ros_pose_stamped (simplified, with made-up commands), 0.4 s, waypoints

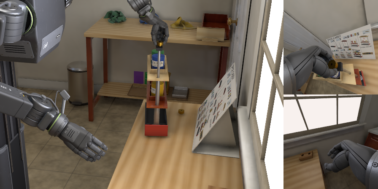R 371 -330 303, 46 54 -71, 77 -64 0, 24, tips 13 21 104, 18 58 106, 3 58 105, -11 58 103, -23 60 91. L 454 309 423, 0 0 -100, -78 -63 0, 23, tips 12 -22 104, 18 -58 106, 3 -57 104, -11 -53 102, -23 -55 92. Base. Camera 633 -1278 889, -14 91 -40, 99 16 2
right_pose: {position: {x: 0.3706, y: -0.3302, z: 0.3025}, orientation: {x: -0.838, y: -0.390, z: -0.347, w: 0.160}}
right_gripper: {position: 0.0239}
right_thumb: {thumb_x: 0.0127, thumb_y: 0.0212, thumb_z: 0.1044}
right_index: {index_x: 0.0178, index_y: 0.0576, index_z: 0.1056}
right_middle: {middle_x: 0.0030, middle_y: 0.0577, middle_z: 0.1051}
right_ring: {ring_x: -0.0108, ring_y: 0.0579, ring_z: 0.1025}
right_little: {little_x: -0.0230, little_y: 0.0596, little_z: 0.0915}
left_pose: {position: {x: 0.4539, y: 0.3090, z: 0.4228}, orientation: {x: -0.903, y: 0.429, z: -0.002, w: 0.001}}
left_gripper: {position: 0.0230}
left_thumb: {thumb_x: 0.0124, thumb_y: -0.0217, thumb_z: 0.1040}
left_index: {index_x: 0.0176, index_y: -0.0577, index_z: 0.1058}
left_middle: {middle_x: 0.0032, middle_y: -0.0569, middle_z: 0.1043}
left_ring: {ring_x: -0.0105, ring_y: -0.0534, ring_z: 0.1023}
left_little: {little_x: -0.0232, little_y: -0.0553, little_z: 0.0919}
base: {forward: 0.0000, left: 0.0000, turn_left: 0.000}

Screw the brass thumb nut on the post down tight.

left_pose: {position: {x: 0.4543, y: 0.3096, z: 0.4222}, orientation: {x: -0.880, y: 0.475, z: -0.001, w: 0.001}}
left_gripper: {position: 0.0072}
left_thumb: {thumb_x: 0.0145, thumb_y: -0.0437, thumb_z: 0.0966}
left_index: {index_x: 0.0176, index_y: -0.0417, index_z: 0.1008}
left_middle: {middle_x: 0.0031, middle_y: -0.0519, middle_z: 0.1034}
left_ring: {ring_x: -0.0105, ring_y: -0.0519, ring_z: 0.1023}
left_little: {little_x: -0.0232, little_y: -0.0522, little_z: 0.0919}
